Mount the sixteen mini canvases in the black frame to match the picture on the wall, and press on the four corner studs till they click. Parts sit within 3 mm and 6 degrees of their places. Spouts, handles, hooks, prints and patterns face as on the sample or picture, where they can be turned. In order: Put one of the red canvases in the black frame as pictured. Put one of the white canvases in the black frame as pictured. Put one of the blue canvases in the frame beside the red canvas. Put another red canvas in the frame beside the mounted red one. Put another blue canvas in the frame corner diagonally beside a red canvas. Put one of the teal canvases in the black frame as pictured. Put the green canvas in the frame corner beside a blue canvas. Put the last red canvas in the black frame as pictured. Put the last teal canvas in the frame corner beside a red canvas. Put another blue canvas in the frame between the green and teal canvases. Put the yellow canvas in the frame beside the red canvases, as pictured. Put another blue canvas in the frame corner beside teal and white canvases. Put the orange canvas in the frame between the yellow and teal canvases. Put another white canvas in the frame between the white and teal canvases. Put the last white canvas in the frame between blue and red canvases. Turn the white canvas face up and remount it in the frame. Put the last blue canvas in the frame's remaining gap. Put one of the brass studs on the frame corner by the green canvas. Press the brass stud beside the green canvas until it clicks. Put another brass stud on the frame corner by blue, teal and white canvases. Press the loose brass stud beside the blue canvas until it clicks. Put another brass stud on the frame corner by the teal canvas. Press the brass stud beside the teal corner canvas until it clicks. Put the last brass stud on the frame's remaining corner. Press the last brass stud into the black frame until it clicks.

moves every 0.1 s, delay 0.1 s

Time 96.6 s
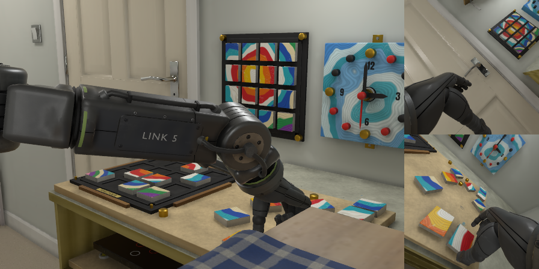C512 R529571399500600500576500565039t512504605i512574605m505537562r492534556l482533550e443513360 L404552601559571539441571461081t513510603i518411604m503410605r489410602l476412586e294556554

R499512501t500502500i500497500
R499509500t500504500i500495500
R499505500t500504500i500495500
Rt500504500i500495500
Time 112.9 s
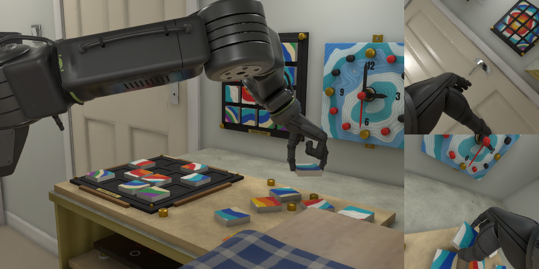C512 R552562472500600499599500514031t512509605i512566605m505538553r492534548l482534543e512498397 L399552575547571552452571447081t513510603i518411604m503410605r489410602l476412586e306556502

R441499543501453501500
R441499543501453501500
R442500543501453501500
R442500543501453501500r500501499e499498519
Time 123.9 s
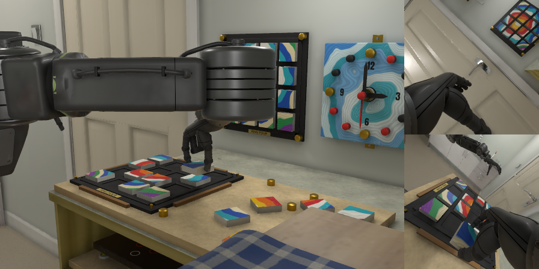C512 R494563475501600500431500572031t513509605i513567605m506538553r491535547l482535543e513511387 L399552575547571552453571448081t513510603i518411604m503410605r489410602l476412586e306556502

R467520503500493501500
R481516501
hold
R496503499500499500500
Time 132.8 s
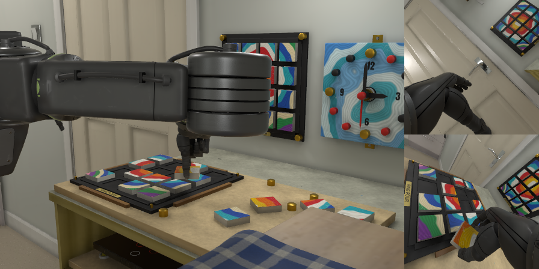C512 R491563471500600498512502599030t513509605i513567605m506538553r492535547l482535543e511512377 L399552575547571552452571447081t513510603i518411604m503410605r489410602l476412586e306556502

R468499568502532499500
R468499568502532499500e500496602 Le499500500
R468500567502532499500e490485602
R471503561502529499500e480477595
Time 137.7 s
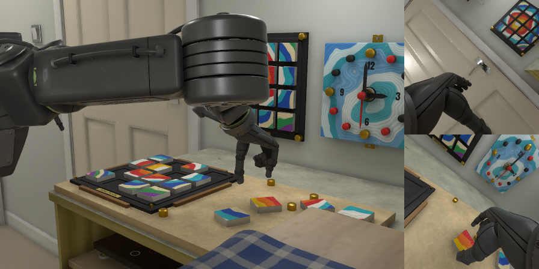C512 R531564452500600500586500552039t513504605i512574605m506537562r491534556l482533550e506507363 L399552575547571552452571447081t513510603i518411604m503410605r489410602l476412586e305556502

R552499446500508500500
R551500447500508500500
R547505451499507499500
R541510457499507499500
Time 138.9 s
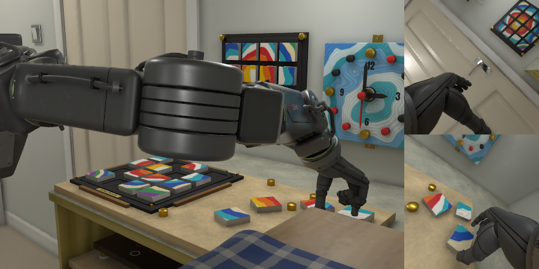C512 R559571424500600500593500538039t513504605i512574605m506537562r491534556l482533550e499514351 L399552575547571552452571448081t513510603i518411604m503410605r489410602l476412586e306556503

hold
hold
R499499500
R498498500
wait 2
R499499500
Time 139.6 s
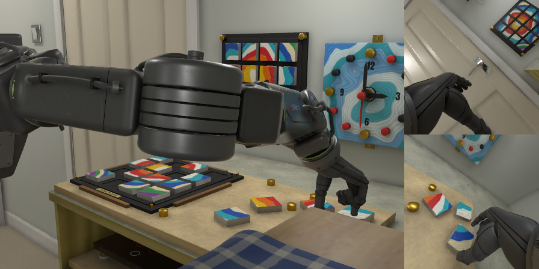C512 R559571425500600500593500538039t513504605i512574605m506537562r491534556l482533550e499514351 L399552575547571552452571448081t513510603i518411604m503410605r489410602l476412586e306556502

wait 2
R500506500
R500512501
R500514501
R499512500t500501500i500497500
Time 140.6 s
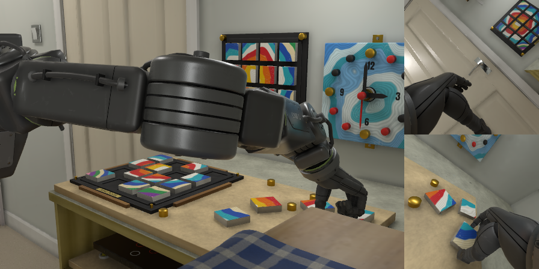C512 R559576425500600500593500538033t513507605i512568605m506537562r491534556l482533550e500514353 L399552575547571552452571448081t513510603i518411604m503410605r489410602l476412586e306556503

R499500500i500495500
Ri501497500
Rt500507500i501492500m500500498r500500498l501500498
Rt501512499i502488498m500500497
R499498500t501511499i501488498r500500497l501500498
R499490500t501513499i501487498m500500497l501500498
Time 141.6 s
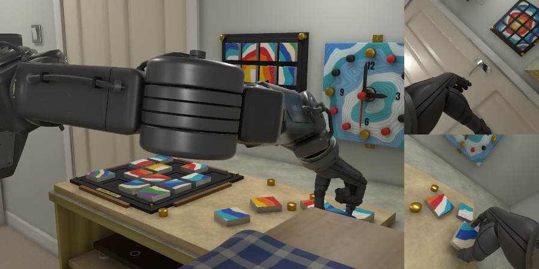C512 R558569427500600500590500543031t513508605i513566605m506537556r492533551l482533546e499514352 L399552575547571553452571448081t513510603i518411604m503410605r489410602l476412586e306556502

R473475538500471500500m500500498r500500498l500500498
R467485547500464500500
R463492553500459500500e513488520
R461497555500457500500m500501498r500501498l500501499e515486526
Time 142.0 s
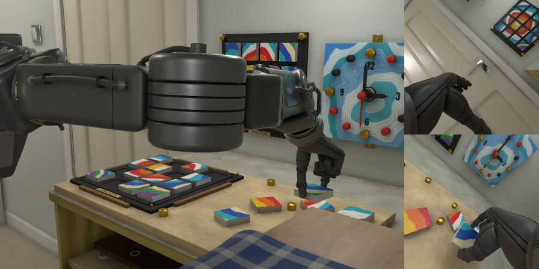C512 R549563440500600499570500571031t513508605i513566605m506537554r492533549l482533544e501511355 L399552575547571552452571448081t513510603i518411604m503410605r489410602l476412586e306556502

R460498557501456501500
R459499557501455501500
R459499557501455501500
R459499558501455500500
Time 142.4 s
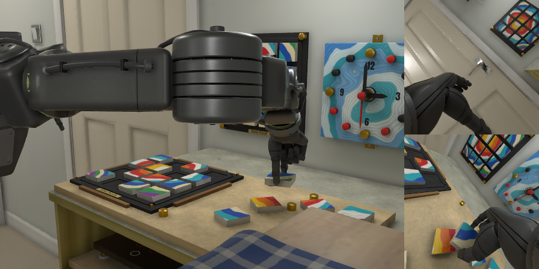C512 R536562458500600499529501596031t513508605i513566605m506538553r492534548l482534543e507507366 L399552575547571552452571448081t513510603i518411604m503410605r489410602l476412586e306556502

R459499558501455500500
R459500558501455500500
R458500558501455501500e513499564
R458500558501456501500e509501567
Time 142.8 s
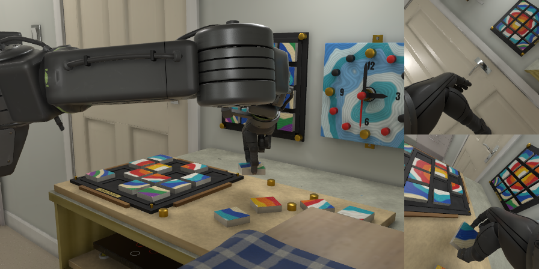C512 R524562476501600499480501598031t513508605i513566605m506538553r492534548l482534543e512506384 L399552575547571552452571447081t513510603i518411604m503410605r489410602l476412586e306556502

R459500557501456501500
R462503552501460500500
R466508545501464500500
R474515534501473500500
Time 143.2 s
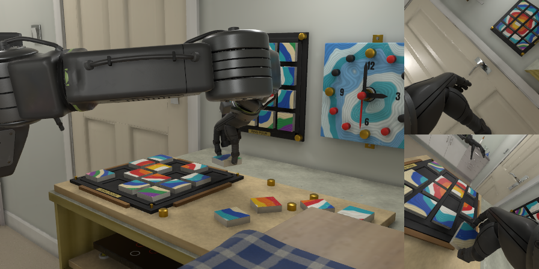C512 R512563493500600499439501579031t513508605i513566605m506538553r492534548l482534543e513508405 L399552575547571552452571447081t513510603i518411604m503410605r489410602l476412586e306556502

R482519524501481501500
R489516513501489501500
hold
hold
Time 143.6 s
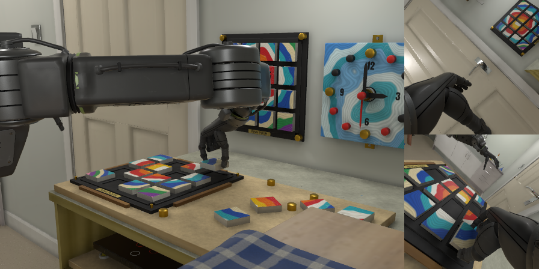C512 R507568500500600500427500568031t513508605i513566605m506538553r492534548l482534543e512512414 L399552575547571552452571447081t513510603i518411604m503410605r489410602l476412586e305556502

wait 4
R500500499
hold
hold
R500507499
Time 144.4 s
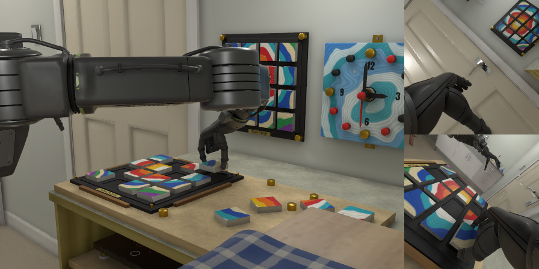C512 R507569500500600500426500568031t513508605i513566605m506538553r492534548l482534543e512513415 L399552575547571552453571447081t513510603i518411604m503410605r489410602l476412586e305556502

R500513500500499499500e499504506
R500515500e499504506
R500512500t501510499i501491499r500501500l500501500
R501507499t500503500i500497500
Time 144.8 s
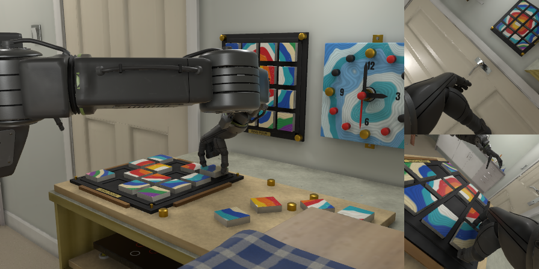C512 R507573500500600500426500567031t513508605i513566605m506538553r492534548l482534543e511514416 L399552575547571552452571447081t513510603i518411604m503410605r489410602l476412586e305556502

Rt500499500i500501500r500499500l500499500
R501501498t500498500i500501500r500499500l500499500
Rt500498500i500501500
Rt500498500i500501500
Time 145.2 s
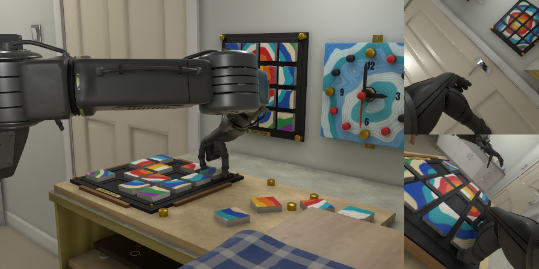C512 R507574500500600500426500567034t513507605i513568605m506538553r492534548l482533543e511514416 L399552575547571552453571447081t513510603i518411604m503410605r489410602l476412586e305557502

Rt500499500i500501500
Rt500501500
Ri500501500
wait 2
R499488499
R500476498500501500500
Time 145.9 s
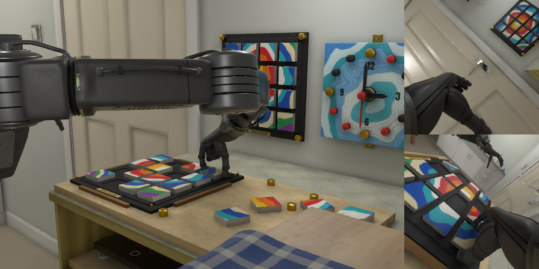C512 R507574500500600500426500567035t513506605i512569605m506538553r492534548l482533543e511514416 L399552575547571552453571447081t513510603i518411604m503410605r489410602l476412586e305557502

R503471492500503500500
R507474484500506500500t500498500i500504500m500499504r500500502l501499502
R514481472500510500500i500505500m500500505r500501504l501499504
R520486462500514500500m500500505r500500504e505490457
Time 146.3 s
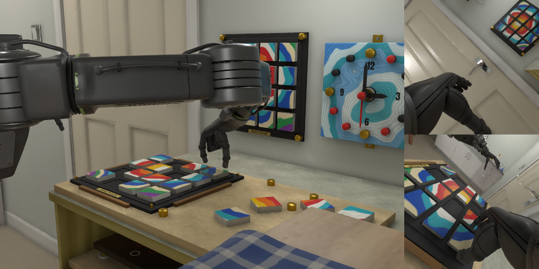C512 R509566497501600500429501570036t513506605i512572605m506537555r492534549l482533544e512510410 L399552575547571552453571447081t513510603i518411604m503410605r489410602l476412586e305557502

R525492453500518500500m500500505e504493448
R527496447500521500500r500500502l500500501e501493443
R528498444500522501500m500499503l500500501
R529499443500522501500r500500502l500500501
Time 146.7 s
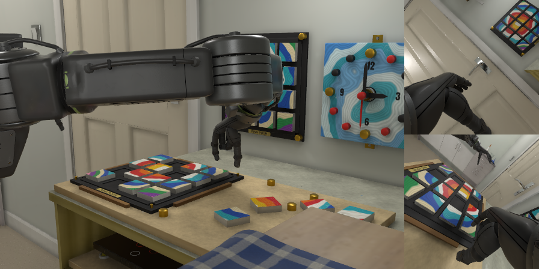C512 R517563483501600500444501583039t513504605i512574605m506537561r492534553l482532547e513508392 L399552575547571552453571448081t513510603i518411604m503410605r489410602l476412586e305556502

R529499443500522501500l500500502
R529500444500522500500m500500501r500500502
R526504448500520500500
R523510454500518500500
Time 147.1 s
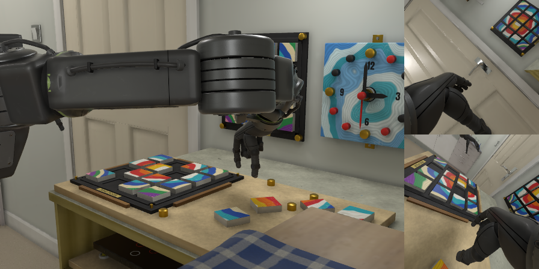C512 R526563465500600500465500594039t513504605i512574605m506537562r492534555l482532549e510509374 L399552575547571552452571448081t513510603i518411604m503410605r489410602l476412586e305556502

R517517465499514500500
R512522475499509500500
R507518485499505500500
hold
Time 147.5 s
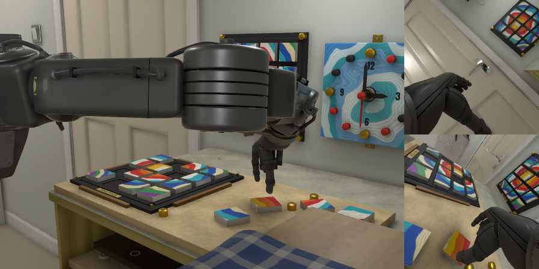C512 R532569454500600500479500598039t513504605i512574605m506537562r492534555l482532550e507512367 L399552575547571552452571448081t513510603i518411604m503410605r489410602l476412586e305556503

hold
hold
hold
hold
hold
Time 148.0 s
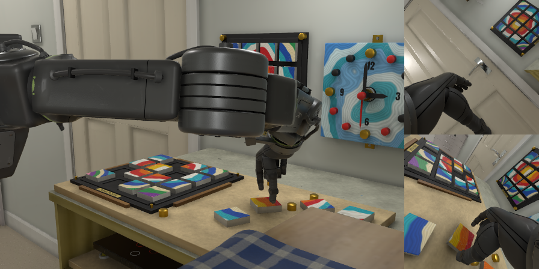C512 R533571453500600500481500598039t513504605i512574605m506537562r492534555l482532550e507512366 L399552575547571552452571448081t513510603i518411604m503410605r489410602l476412586e305556503

R499499500
R498499501
hold
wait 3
R499506500
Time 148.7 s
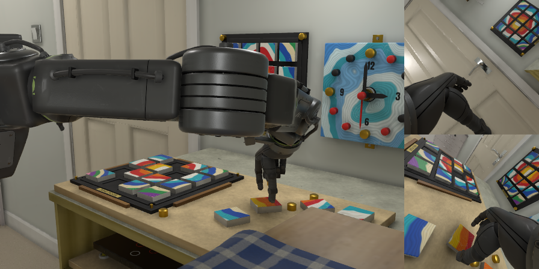C512 R532571454500600500481500598039t513504605i512574605m506537562r492534555l482532550e507512366 L399552575547571552452571448081t513510603i518411604m503410605r489410602l476412586e305556503

R499512500
R499514500
R499512500t499502500i500496500
R499508500t499504500i500494500
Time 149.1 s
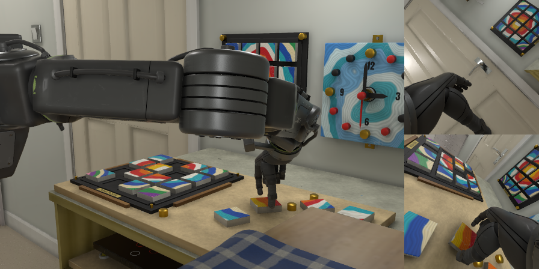C512 R532574454500600499481500598038t513505605i512573605m506537562r492534555l482532550e508513367 L399552575547571552452571447081t513510603i518411604m503410605r489410602l476412586e305556503

R499505500t500504500i500494500
Rt500503500i500494500
Rt500503500i500495500
Rt500501500i500498500
Rt501506500i501494500m500500499r500500499l500501499
R500500499t501511499i501489499m500500497r500500497l501500498
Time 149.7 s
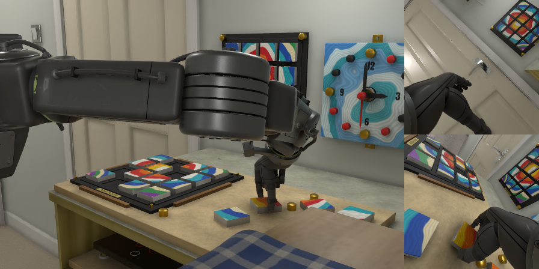C512 R532576454500600500481500598031t513508605i513567605m506537562r492534555l482533549e508513367 L399552575547571552452571448081t513510603i518411604m503410605r489410602l476412586e305556503

Rt501512499i501488499l501500498
R499499499t500513499i501487498m500500497l501500498
R499490499m500500497r500500498l500500498e499494499 Le500501500
R498480500501501500500r499500498l500500498
R493471505501504500500t501513499m500500497r499500498l500500498
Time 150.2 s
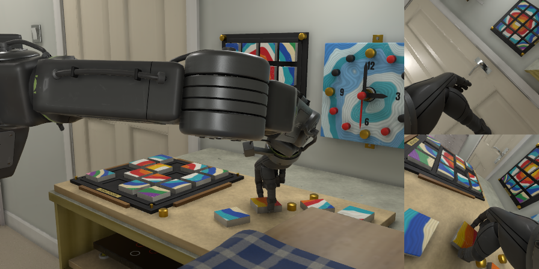C512 R532574454500600500481500598030t512509605i512566605m506537558r492534552l482533546e508512367 L400552575547571552452571448081t513510603i518411604m503410605r489410602l476412586e306557502

R487467512500508500500
R477470521500513500500m500500498r500501498l500501498
R468476530500518500500m500500498r500501498
R460484537500522500500
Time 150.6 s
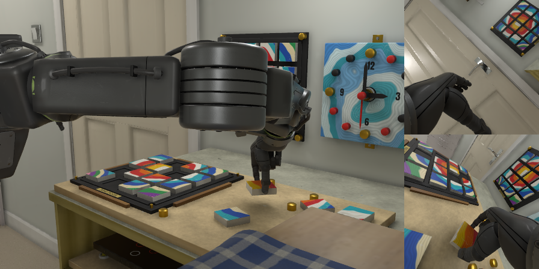C512 R528565458500600500490500600030t513509605i512566605m506537555r491534549l482533544e507510367 L399552575547571553452571448081t513510603i518411604m503410605r489410602l476412586e306557503

R455491542501525500500
R452496544501526500500m500501499r500501498l500501499e511486535
R451498546501527500500e512484546
R451498546501527500500e511484557
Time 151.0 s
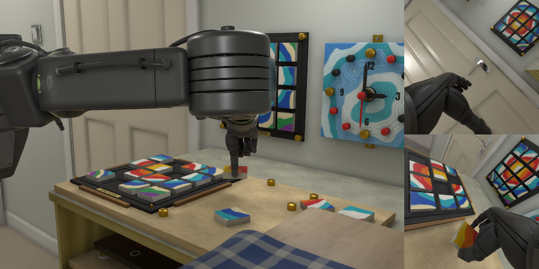C512 R514563471500600499517501599031t513509605i512566605m506537553r491535548l482534543e511506377 L399552575547571553452571447081t513510603i518411604m503410605r489410602l476412586e306557502

R451499546501528500500
R451498546502528500500
R452499545502528500500
R456503542502525500500e495495575
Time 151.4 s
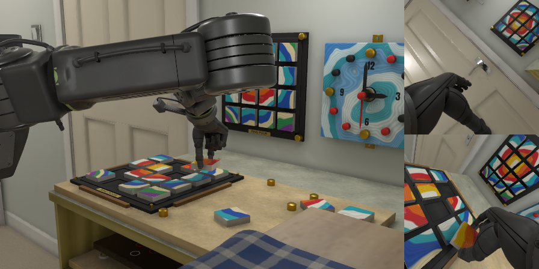C512 R499563486500600498545501589031t513509605i512566605m506538553r492536547l482535543e513502398 L399552575547571552452571447081t513510603i518411604m503410605r489410602l476412586e306557503

R461508536502522500500e491498569
R469515528501517500500e490498556
R478519519501512500500e489498544
R487515510501507500500e491498529
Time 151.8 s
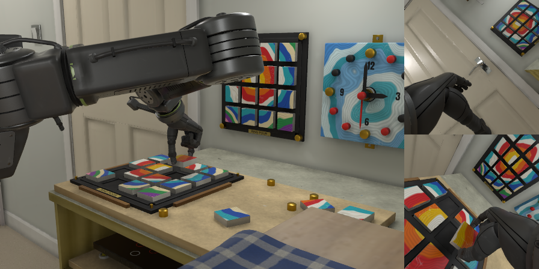C512 R487566497500600499564501577031t513509605i512566605m506538553r492536547l482535543e510501418 L399552575547571552453571447081t513510603i518411604m503410605r489410602l476412586e306557502

R494509504
hold
hold
hold
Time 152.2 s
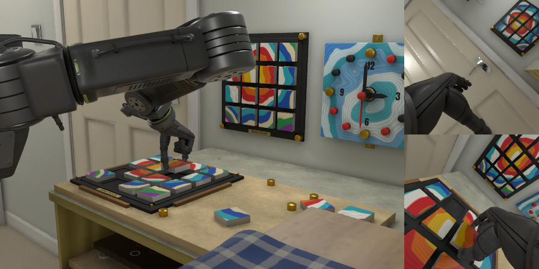C512 R485569499500600500567500574031t513509605i512566605m506538553r492536547l482535543e509501421 L399552575547571552453571447081t513510603i518411604m503410605r489410602l476412586e305557502

hold
hold
hold
R501499497
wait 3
